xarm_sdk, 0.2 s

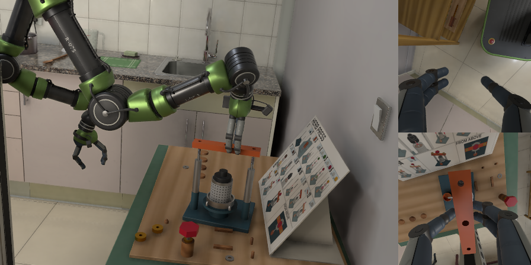R 576 -366 1058, -2 -3 -100, -49 -87 4, 26, tips 0 -22 145, 12 20 146, -12 21 146. L 232 228 742, 24 1 -97, -97 -5 -25, 59, tips 0 39 145, 12 -37 146, -12 -37 146. Base. Camera 155 -1387 1500, 28 89 -35, 96 -26 9
right.set_servo_cartesian([575.7, -366.2, 1058.0, 177.8, 0.0, -29.2])
right.set_gripper_position(174)
right.move_thumb(0.0, -22.4, 144.8)
right.move_index(11.5, 20.4, 146.3)
right.move_middle(-11.5, 20.7, 146.1)
left.set_servo_cartesian([232.0, 228.1, 741.5, -165.8, 0.2, -87.3])
left.set_gripper_position(401)
left.move_thumb(0.0, 39.2, 145.2)
left.move_index(11.5, -37.4, 146.5)
left.move_middle(-11.5, -37.4, 146.5)
base.move(0.0, 0.0, 0.0)

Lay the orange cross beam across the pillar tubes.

right.set_servo_cartesian([575.6, -366.3, 1057.9, 177.6, 0.6, -29.2])
right.set_gripper_position(74)
right.move_thumb(0.0, -3.6, 138.3)
right.move_index(11.5, 3.2, 140.4)
right.move_middle(-11.5, 3.5, 139.5)
left.set_servo_cartesian([231.9, 228.1, 741.6, -165.8, 0.1, -87.3])
left.set_gripper_position(402)
left.move_thumb(0.0, 39.4, 145.2)
left.move_index(11.5, -37.8, 146.5)
left.move_middle(-11.5, -37.8, 146.5)
base.move(0.0, -0.1, 0.0)
